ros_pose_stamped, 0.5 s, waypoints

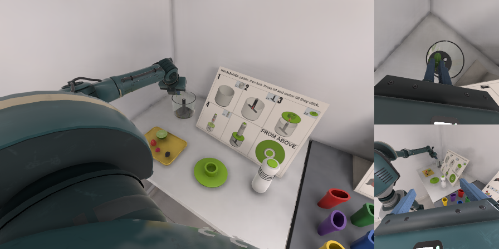R 357 -289 429, 18 94 -30, 98 -17 6, 110. L 522 618 143, 46 36 -81, 63 -78 1, 11. Base. Head 48 43. Camera 85 62 582, 49 54 -68, 74 -67 0
right_pose: {position: {x: 0.3567, y: -0.2888, z: 0.4287}, orientation: {x: -0.603, y: -0.533, z: -0.468, w: 0.365}}
right_gripper: {position: 0.1100}
left_pose: {position: {x: 0.5215, y: 0.6183, z: 0.1432}, orientation: {x: -0.897, y: -0.318, z: -0.291, w: 0.098}}
left_gripper: {position: 0.0106}
base: {forward: 0.0000, left: 0.0000, turn_left: 0.000}
head: {pan: 0.833, tilt: 0.745}

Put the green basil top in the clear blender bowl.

right_pose: {position: {x: 0.3565, y: -0.2889, z: 0.4287}, orientation: {x: -0.603, y: -0.533, z: -0.468, w: 0.365}}
left_pose: {position: {x: 0.5403, y: 0.6352, z: 0.0954}, orientation: {x: -0.891, y: -0.336, z: -0.284, w: 0.109}}
left_gripper: {position: 0.0256}
base: {forward: -0.0001, left: -0.0001, turn_left: 0.000}
